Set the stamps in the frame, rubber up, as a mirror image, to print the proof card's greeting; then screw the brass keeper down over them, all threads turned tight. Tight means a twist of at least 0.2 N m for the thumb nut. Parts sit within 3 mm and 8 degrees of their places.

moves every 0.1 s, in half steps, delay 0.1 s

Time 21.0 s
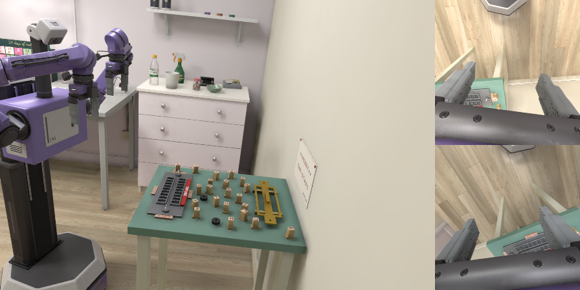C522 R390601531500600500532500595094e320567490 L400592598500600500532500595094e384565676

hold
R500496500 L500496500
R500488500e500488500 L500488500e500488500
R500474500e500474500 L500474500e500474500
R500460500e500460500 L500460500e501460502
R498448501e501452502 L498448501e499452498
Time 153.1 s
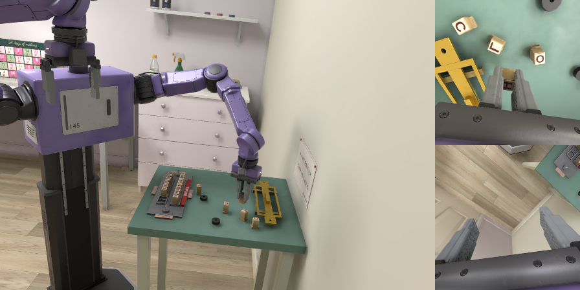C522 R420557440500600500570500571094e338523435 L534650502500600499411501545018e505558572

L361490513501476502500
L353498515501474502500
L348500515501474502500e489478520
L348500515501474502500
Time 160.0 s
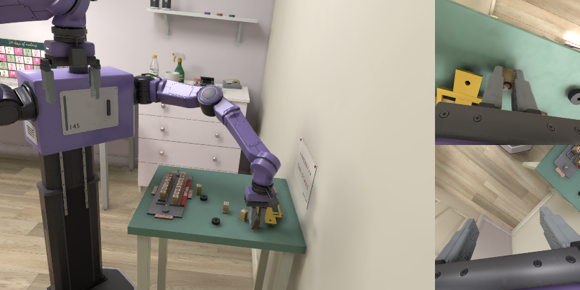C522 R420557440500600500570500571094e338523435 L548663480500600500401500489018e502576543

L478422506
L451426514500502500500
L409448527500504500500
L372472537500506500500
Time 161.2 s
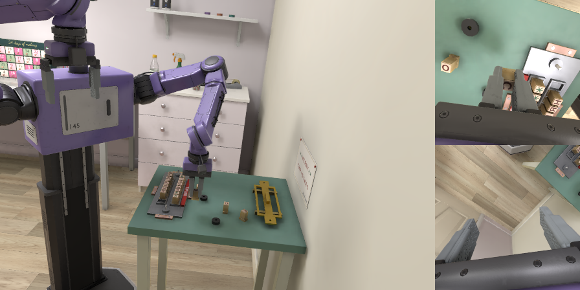C522 R420557440500600500570500571094e339523435 L488649497501600500400501500018e502551568

L370504538502508504500
L405508528
L446508516
hold
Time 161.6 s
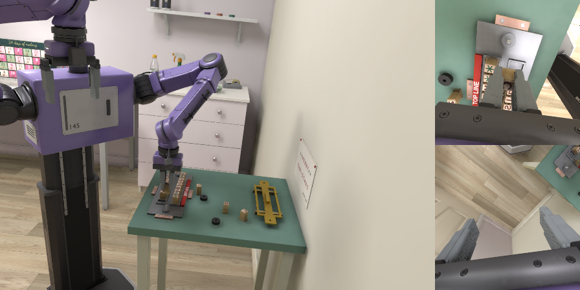C522 R420557440500600500570500571094e339523435 L467649503500600500400500504018e501550565

L492502502500502500500
L498500501
hold
L500502500
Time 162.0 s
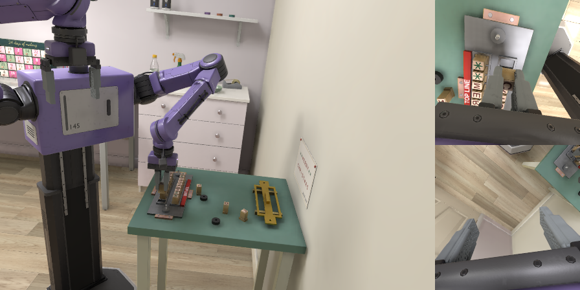C522 R420557440500600500570500571094e338523435 L465650503500600500400500505018e501550564

L500520500
L500538500
L500548500
L500546500
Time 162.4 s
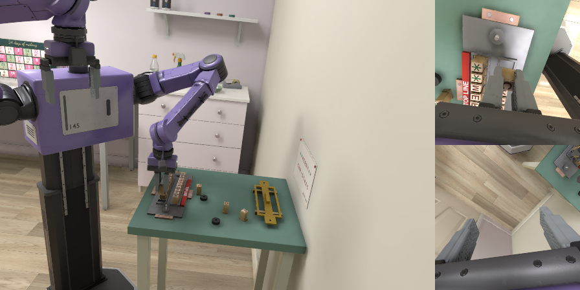C522 R420557440500600500570500571094e338523435 L465654503500600500400500505018e502552561

L500538500
L500530500
hold
L500508500
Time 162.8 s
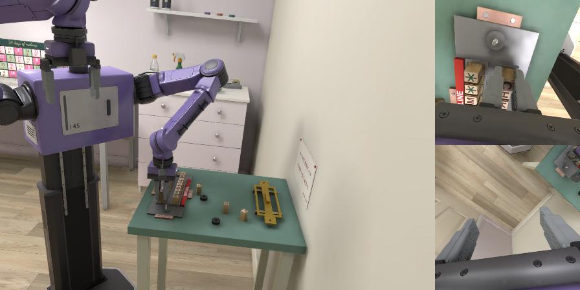C522 R420557440500600500570500571094e338523435 L465660503500600500400500505018e503555559

hold
hold
hold
L498500501500500500513
hold
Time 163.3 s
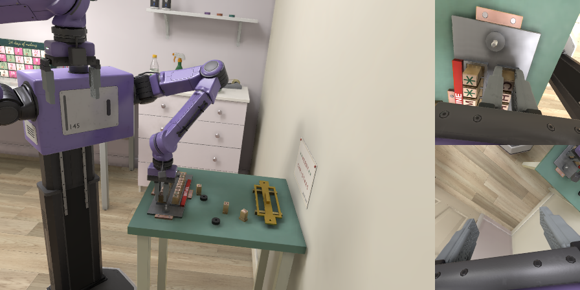C522 R420557440500600500570500571094e338523435 L465661503500600500400500505018e503555558

hold
hold
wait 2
L500468500
L504442500500496500500
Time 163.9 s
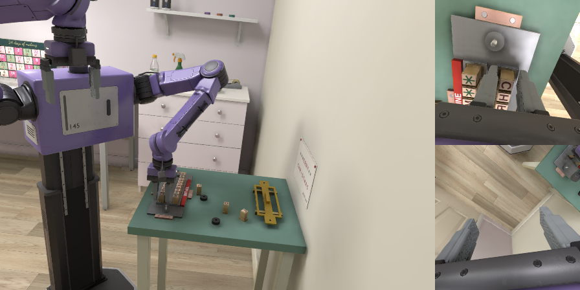C522 R420557440500600500570500571094e338523435 L465661503500600500400500505031e503555559

L520440506500482500500
L542462514500462500500
L581484527500428500500
L613496536500398500500
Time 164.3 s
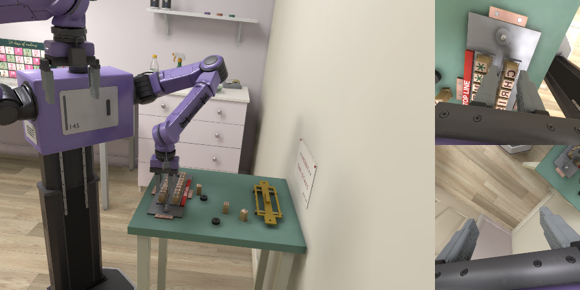C522 R419557440500600500570500571094e338523435 L469652505500600500400500491031e502552569

L637500545500378500500
L645502548502370499500
L646500550502366499500
L648500549502366499500
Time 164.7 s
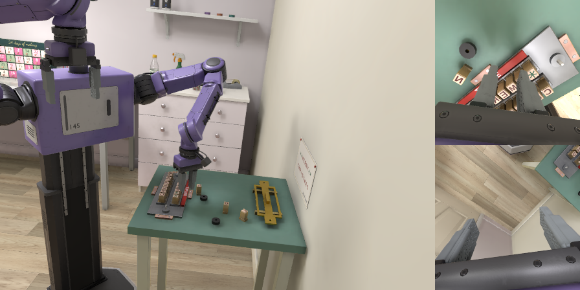C522 R420557440500600500570500571094e338523435 L493652512499600500432499427031e502558587

L648500549502366499500
L650500548502366499500
L648502549502364499500
L650502548501364497500
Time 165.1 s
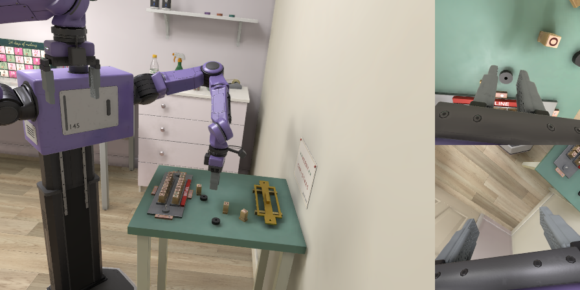C522 R420557440500600500570500571094e338523435 L518652520499600500506500400031e501563596

L650500548501366497500
L650500548501366497500
L647498547502368499500
L640500546502372499500
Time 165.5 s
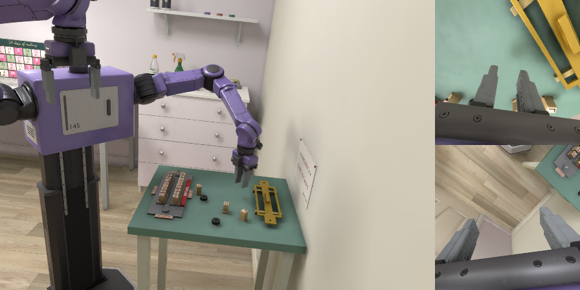C522 R420557440500600500570500571094e338523435 L544652529499600500577500436031e502565593

L615502535501396497500
L584506525501424497500
L548506513501458497500
hold
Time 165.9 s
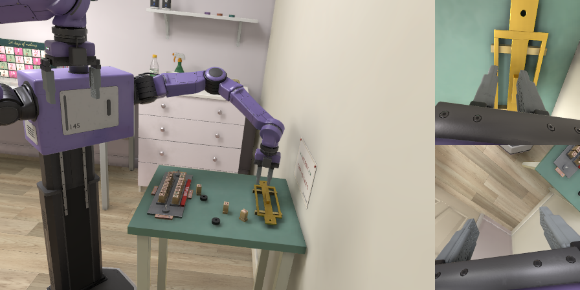C522 R420557440500600500570500571094e338523435 L563653535499600500600501490031e504567586

hold
hold
hold
L500502471500500500540
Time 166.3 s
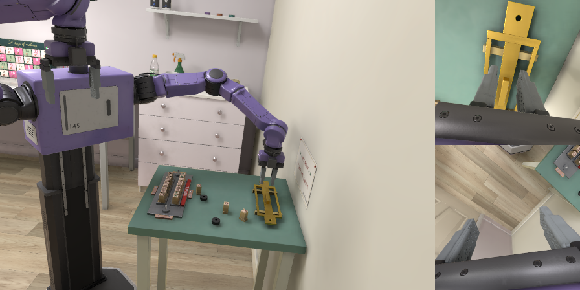C522 R420557440500600500570500571094e338523435 L564653536500600500600500495031e505567586

L498506444500500500540
L497508422500500500540
L497510422500500500523
L498514444
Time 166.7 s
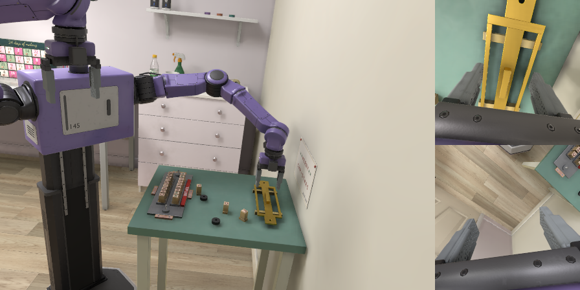C522 R420557440500600500570500571094e338523435 L564654526500600500600500495093e506568577

L498518472
L499526494
L501534502
L501542502
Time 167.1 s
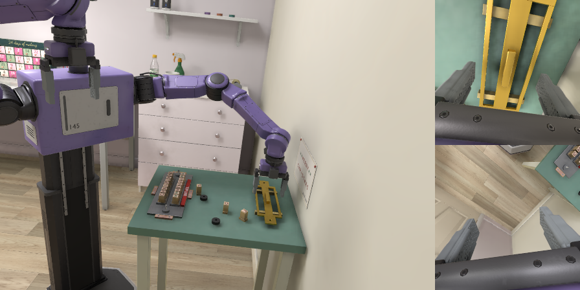C522 R420557440500600500570500571094e338523435 L564657521500600500600500495094e507570573

L499542498
L499530498
hold
hold
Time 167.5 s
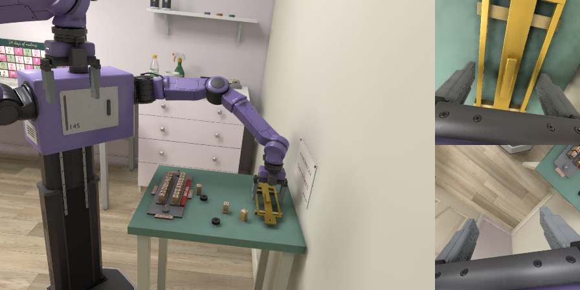C522 R420557440500600500570500571094e338523435 L564664521500600500600500495094e507573571

hold
hold
L500500500500500500482
hold
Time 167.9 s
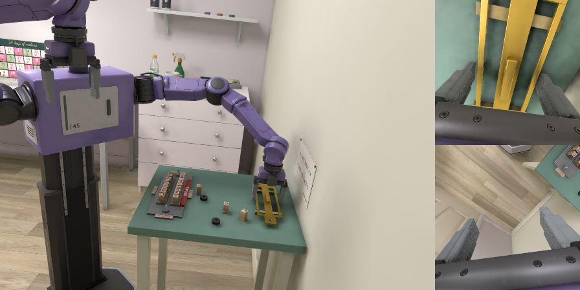C522 R420557440500600500570500571094e338523435 L564664521500600500600500495094e507573571

hold
hold
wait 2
R491512491500516500500e494516483 L500482500
R480524481500538500500e485536463 L500466500
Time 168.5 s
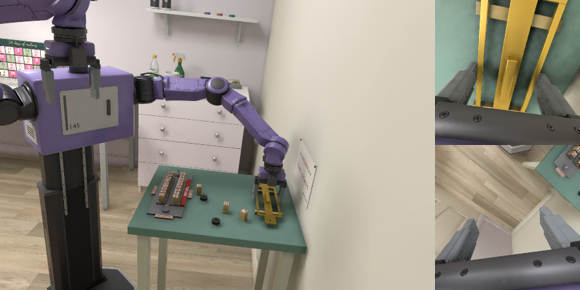C522 R420558440500600500572500570094e338524435 L564664521500600500600500495087e507573571

R464546464500572500500e467554451 L500454500
R446564450500600500500 L495454498
R437576439500616500500 L479448492500502500500
R436578442500618500500 L459448483500504500500
